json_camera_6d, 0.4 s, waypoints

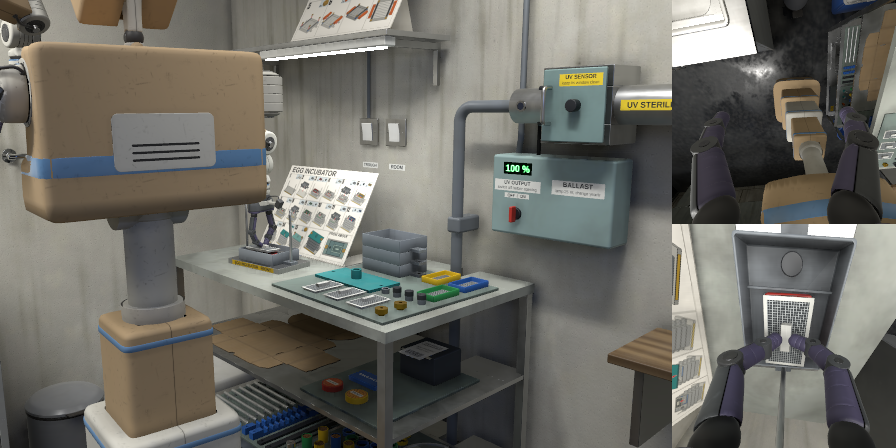R -218 56 1926, 4 98 20, -64 18 -74, 7, tips 0 -10 145, 0 13 145. L -720 -204 1508, 1 98 18, 82 -11 57, 126, tips 0 75 146, 0 -74 147. Base. Camera 458, -1 -98 -18
{"right": {"position": [-0.218, 0.056, 1.926], "rotation": [0.765, 0.099, -0.636, -0.643, 0.180, -0.745], "gripper": 0.007, "thumb": [0.000, -0.010, 0.145], "index": [0.000, 0.013, 0.145]}, "left": {"position": [-0.720, -0.204, 1.508], "rotation": [-0.578, -0.144, 0.804, 0.816, -0.112, 0.567], "gripper": 0.126, "thumb": [0.000, 0.075, 0.146], "index": [0.000, -0.074, 0.147]}, "base": [0.000, 0.000, 0.000]}

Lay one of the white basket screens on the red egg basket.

{"right": {"position": [-0.219, 0.062, 1.927], "rotation": [0.767, 0.099, -0.634, -0.640, 0.196, -0.743], "gripper": 0.000, "thumb": [0.000, 0.000, 0.141], "index": [0.000, 0.000, 0.140]}, "left": {"position": [-0.720, -0.203, 1.508], "rotation": [-0.579, -0.142, 0.803, 0.816, -0.113, 0.567], "gripper": 0.126, "thumb": [0.000, 0.075, 0.146], "index": [0.000, -0.074, 0.147]}, "base": [0.000, 0.000, 0.000]}
